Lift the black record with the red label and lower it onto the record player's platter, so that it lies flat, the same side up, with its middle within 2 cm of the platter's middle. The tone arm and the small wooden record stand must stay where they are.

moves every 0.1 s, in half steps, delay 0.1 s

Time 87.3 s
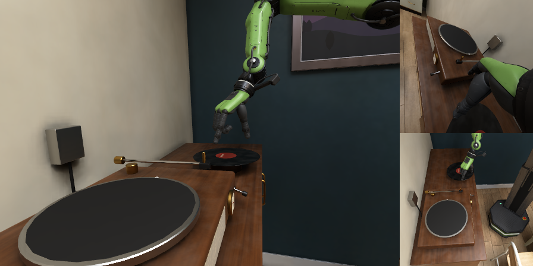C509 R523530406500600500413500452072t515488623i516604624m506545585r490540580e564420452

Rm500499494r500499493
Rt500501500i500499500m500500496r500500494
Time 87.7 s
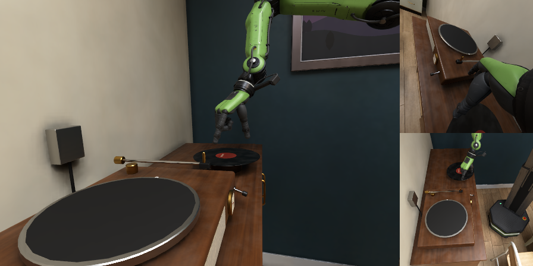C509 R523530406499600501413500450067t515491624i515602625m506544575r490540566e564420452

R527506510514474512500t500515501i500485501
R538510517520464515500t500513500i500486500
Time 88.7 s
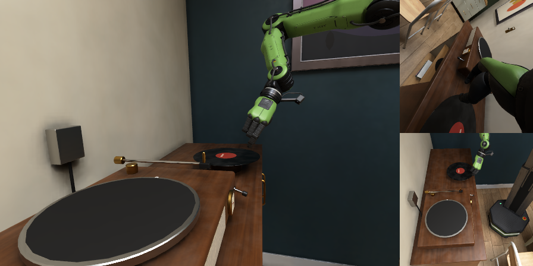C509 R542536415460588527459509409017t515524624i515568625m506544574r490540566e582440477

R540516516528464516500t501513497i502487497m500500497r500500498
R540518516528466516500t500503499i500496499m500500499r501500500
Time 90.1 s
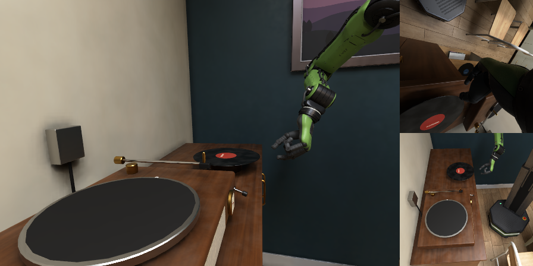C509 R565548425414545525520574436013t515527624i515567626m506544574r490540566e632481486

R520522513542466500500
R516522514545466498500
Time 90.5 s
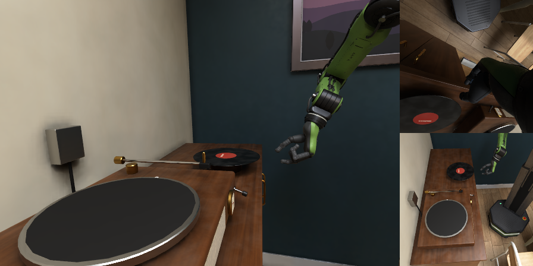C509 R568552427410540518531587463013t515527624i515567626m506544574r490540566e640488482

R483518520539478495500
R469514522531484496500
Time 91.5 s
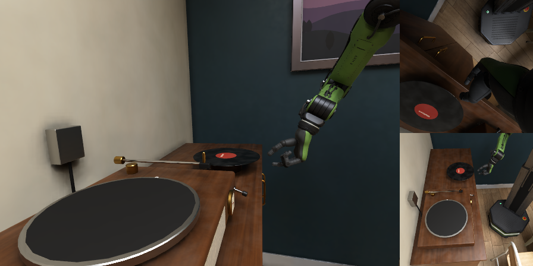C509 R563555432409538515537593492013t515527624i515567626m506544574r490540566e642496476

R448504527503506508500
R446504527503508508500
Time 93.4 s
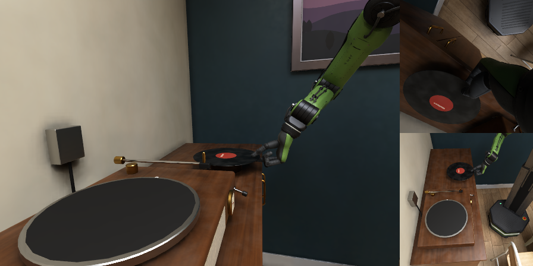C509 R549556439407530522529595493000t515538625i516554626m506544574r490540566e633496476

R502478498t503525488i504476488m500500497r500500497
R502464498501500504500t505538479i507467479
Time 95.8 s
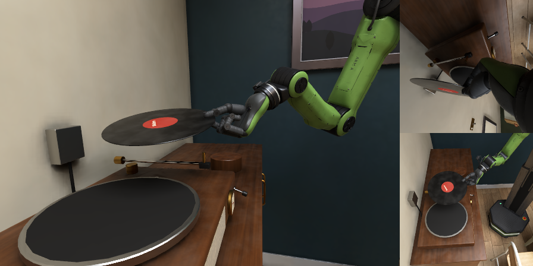C509 R503513370404487473490599488000t514540624i517550625m506545563r490543556e606522416

R452518407506488485500
R457516415506490485500
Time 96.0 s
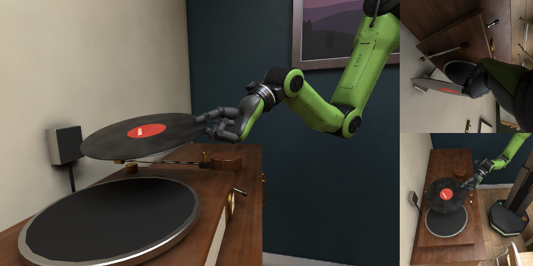C509 R498515360405492469495599490000t514540624i517550625m506545563r490543555e602520405

R466514429506490487500
R476510444504492488500
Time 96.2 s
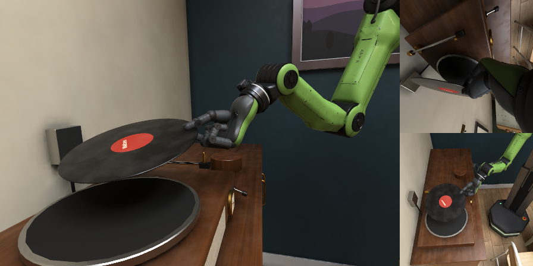C509 R493517352406498466500600492000t514540624i517550625m506545563r490543555e597518398

R483506461503494490500
R491504479
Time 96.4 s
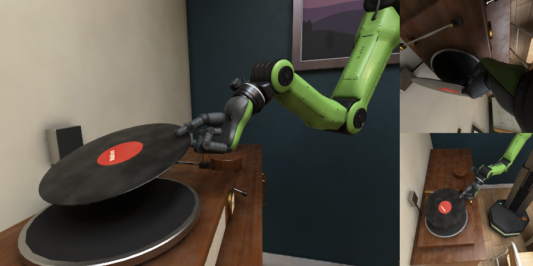C509 R491518347407502463505600494000t514540624i517550625m506545563r490543555e595515394

hold
Rt510538478
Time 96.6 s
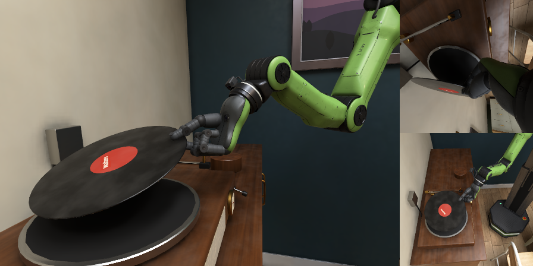C509 R490519345407504463506600495000t514540624i517550625m506545563r490543555e594515393

hold
R500500502500500500500
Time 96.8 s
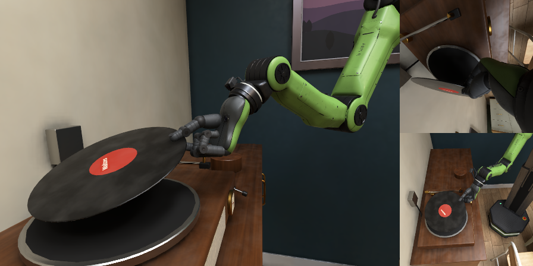C509 R490519345407504462506600495000t514540624i517550625m506545563r490543555e594515393

R499514504503500496500
R497528506503502494500
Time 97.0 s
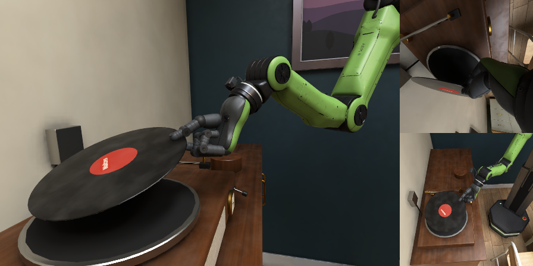C509 R490519345407504462507600495000t514540624i517550625m506545563r490543555e594515393

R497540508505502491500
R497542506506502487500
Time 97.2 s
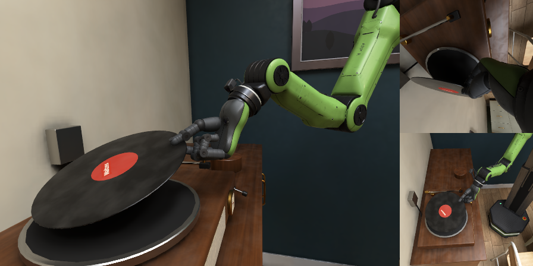C509 R490523345407507463509599496000t514540624i517550625m506545563r490543555e593515393

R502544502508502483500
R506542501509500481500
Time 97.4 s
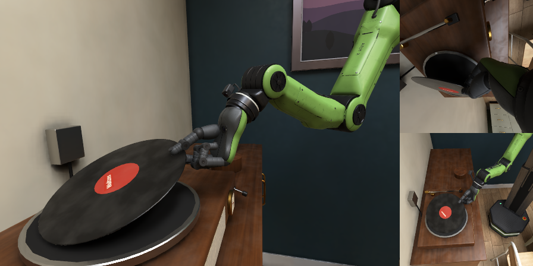C509 R490526346408512464513599498000t514540624i517550625m506545563r490543555e593514393

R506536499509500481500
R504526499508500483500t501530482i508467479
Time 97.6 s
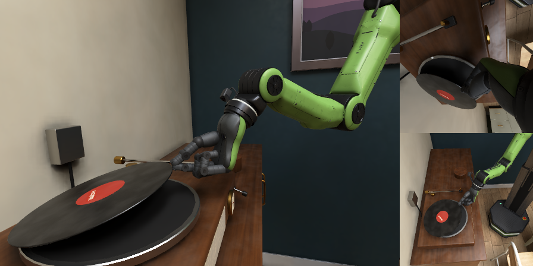C509 R490532346409521465521598502000t521546622i517549625m506545563r490543555e591513392

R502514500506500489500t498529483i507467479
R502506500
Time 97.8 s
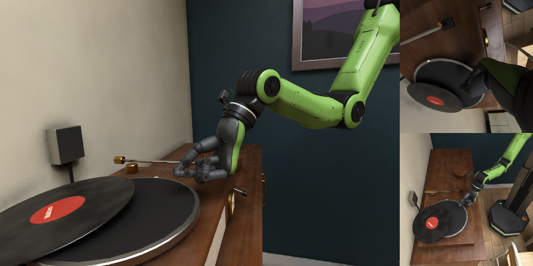C509 R491534346410525465526597504000t523546622i517549625m506545563r490543555e590512391

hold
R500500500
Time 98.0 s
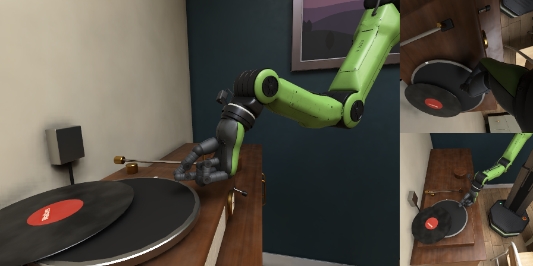C509 R491535346410528465528596505000t523546622i517550625m506545563r490543555e590512391

hold
Rt496525486i506470482m500501498r500501499
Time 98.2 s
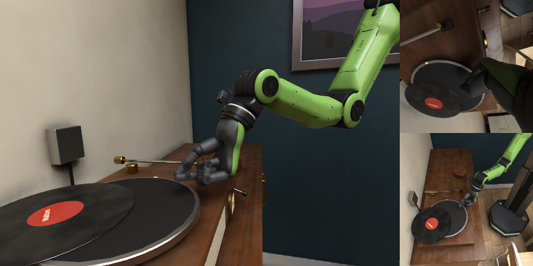C509 R491535346410528465528596505000t524546622i517550625m506545563r490543555e590512391

Rt498520489i505475486
R500502500503502494500t496512493i503484492m500499501r500499501
R500504502506502487500t493495499i499502499m500497505r500497506
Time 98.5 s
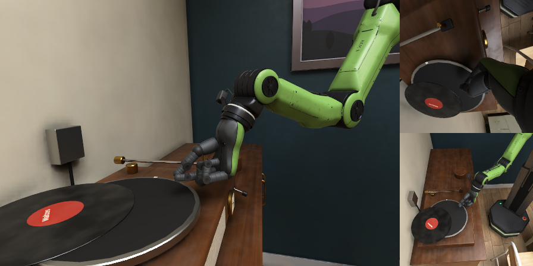C509 R491535346410528465528596505000t524545622i517550625m506546562r490544555e590512391

R498506500508502483500t493484501i497515502m500497509r500497510
R498508498509502481500t494484501i497515502m500500509
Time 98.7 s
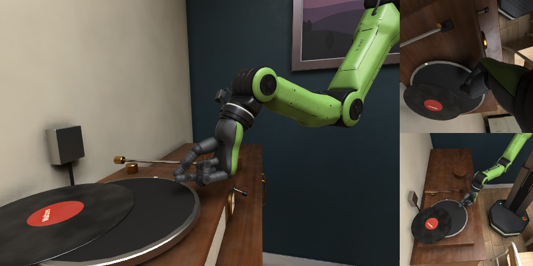C509 R491536346411532467532595507000t522543622i517551625m506544564r490542557e588511390

R496508497509502479500m500501506r500499506
R496506497509502479500t499496501m500501503
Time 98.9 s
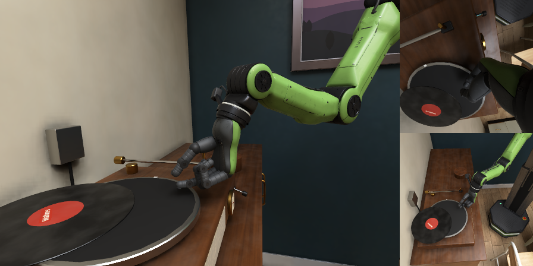C509 R491537346414540469539591510008t517530623i515564627m506543572r490541564e584507387

R494504497512502475500i499502500m500500502r500500501
R495502495512502471500t499501501
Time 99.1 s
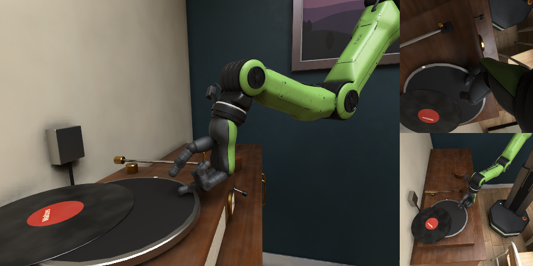C509 R490538346417548471546588513012t516528623i515566627m506544573r490540566e581503385

R493500495514502470500
R493502495515502468500
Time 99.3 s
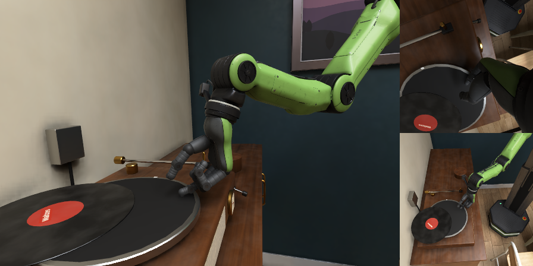C509 R490539346422558474555582516012t516528624i514567627m506544574r490540566e576497382

R494500497514502470500t500501500
R498500500512502473500i499501499
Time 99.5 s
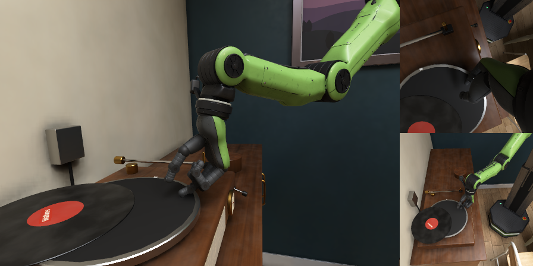C509 R489539346428565477562576519011t515529624i515566627m506544574r490540566e573492381

R506500503509500479500
R512500504506500487500i499501499
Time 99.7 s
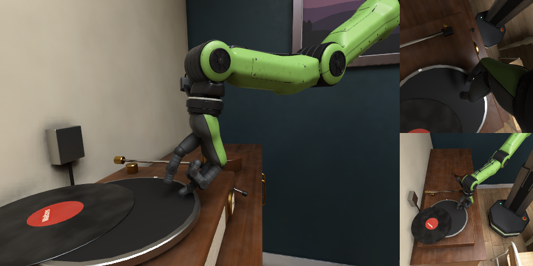C509 R489539346434572480569569522010t516529624i515565626m506544574r490540566e568484378

R517500506i499501500
R519500507
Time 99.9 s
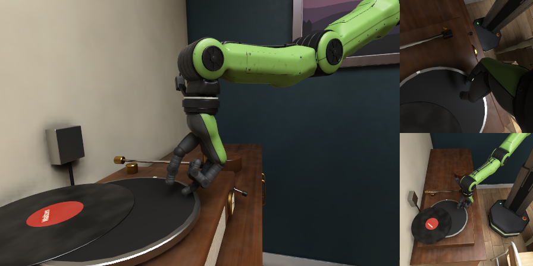C509 R491540346438577482573564524010t516529624i515565626m506544574r490540566e567481377

R521500509i499501501
R523498509
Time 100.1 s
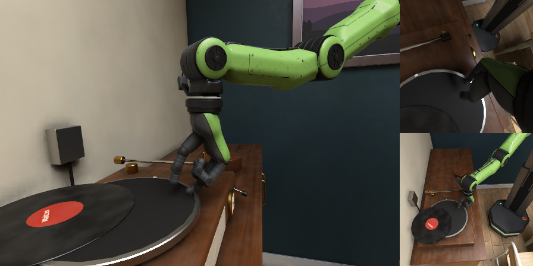C509 R493539347438577482573564524011t516529624i515566626m506544574r490540566e569485378

R527494512499500504500i499500500
R532486515497500508500
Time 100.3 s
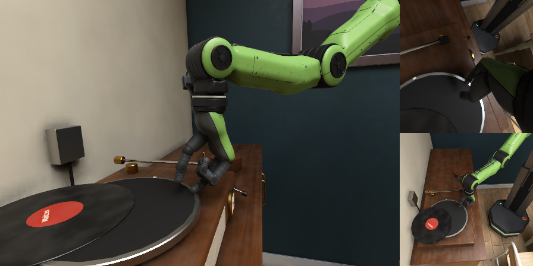C509 R495539348438576482573564524011t516529624i515566627m506544574r490540566e572490380

R540468518494500515500i499500500
R544452520491500521500
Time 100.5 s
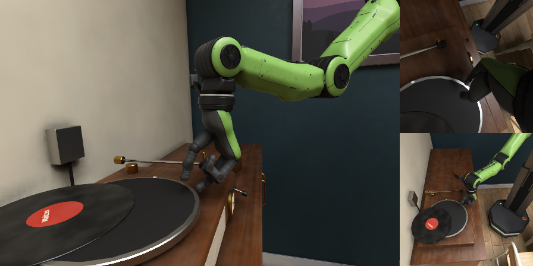C509 R498537350435574481570567523011t516529624i515566626m506544574r490540566e576498382

R546436521488500527500i499501500
R546422521486500530500
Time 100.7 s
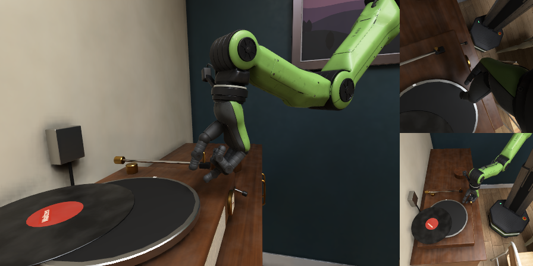C509 R502533351431569479566572521011t516529624i515566627m506543574r490540566e579501384

R540422520486500528500
R530436516488500525500
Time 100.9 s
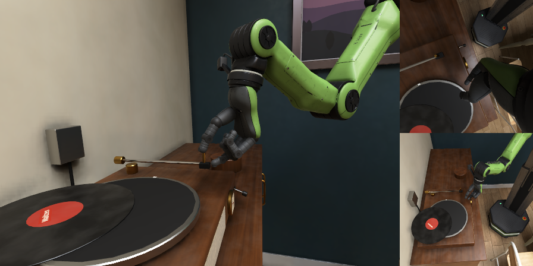C509 R507523354423558475556581516011t516529624i515567626m506544574r490540566e587509388

R517460508492500517500
R506484503
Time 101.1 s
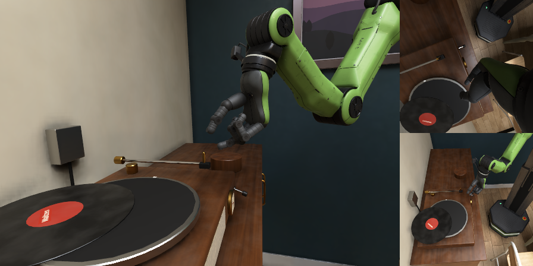C509 R510516355418551472549586513011t516529624i515567626m506544574r490540566e589511390

hold
hold
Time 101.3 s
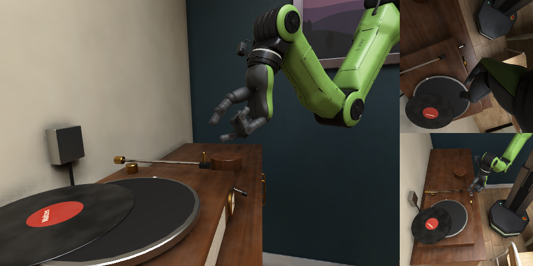C509 R511515355418549472548587512011t516529624i515567626m506544574r490540566e589511390

hold
Rt499501500
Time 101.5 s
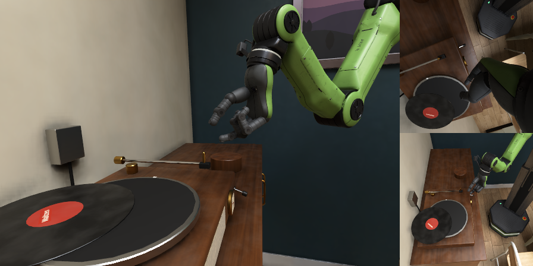C509 R510515355418549472548587512011t515529624i515567626m506544574r490540566e589511390

Rt501501500i499503501
Rt519509499i499512502m499500509r500499503
Rt542526489i499543494m498518539r499502523
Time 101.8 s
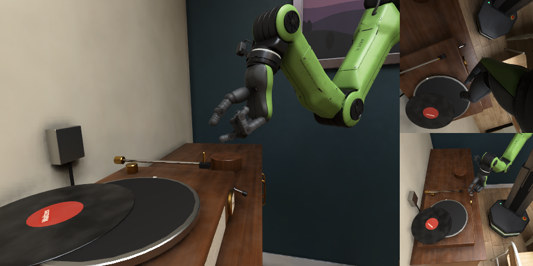C509 R510515355418549472548587512011t521532624i514572628m506543577r490540567e589511390

Rt547544474i508563478m496566549r496534551
Rt528554460i510558470m498598521r493587539
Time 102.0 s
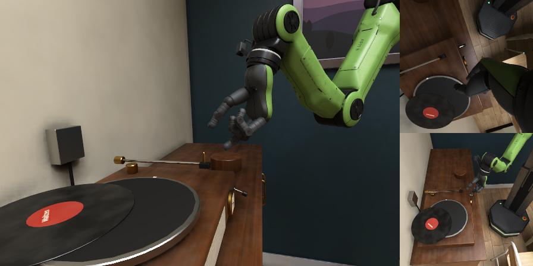C509 R510515355418549472548587512014t548545619i514597626m505551604r490539582e589511390

Rt496551460i506533477m500588486r494596507
Rt489531475i505510491
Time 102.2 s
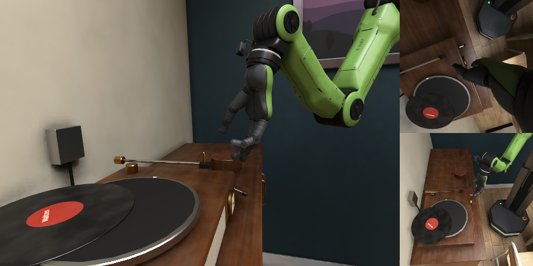C509 R510515355418549472548587512034t567590585i522640601m503638616r483618617e589511390

Ri504502498
Rt496504497m501503496r499509491
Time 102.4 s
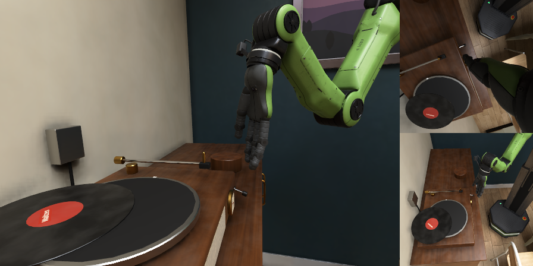C509 R510515355418549472548587512029t558602576i524641600m504652605r483638604e589511390

R498500500498504500500t497501500
R495504495492516499500t498501500i501501499
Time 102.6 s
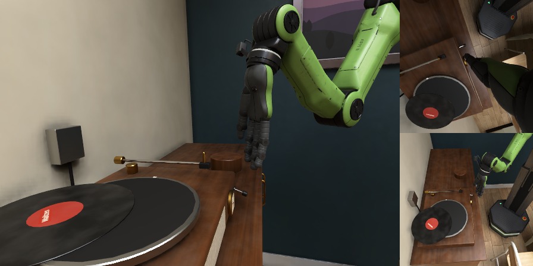C509 R510515355417549473548587511029t556604574i526642599m504653603r482644599e589511390

R491508493484530498500
R486514488474546496500i500501499
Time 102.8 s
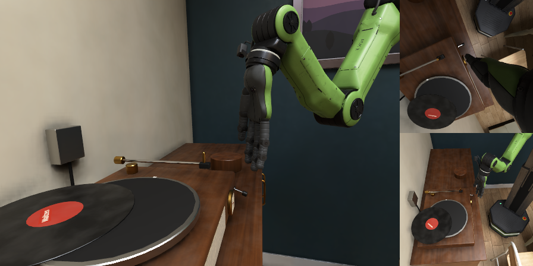C509 R510516355416549476549587505029t556604575i526643598m505653602r482644598e589511390

R482518487468558496500t501500500i500501499
R480520485464564495500
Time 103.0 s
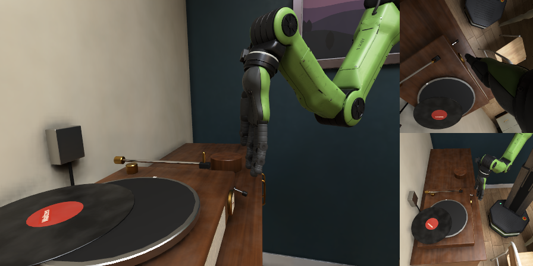C509 R507518354413548490549585483029t556604574i526643598m505653602r482645598e589510388

R478520485462564497500t501500500
R478518485462562497500t499500500
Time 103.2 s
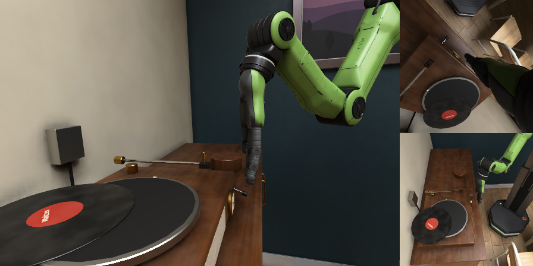C509 R505520353413549501546582466030t557603574i526643597m505653602r482645598e589510388

R478518487462562495500
R478518487460562494500t499500500
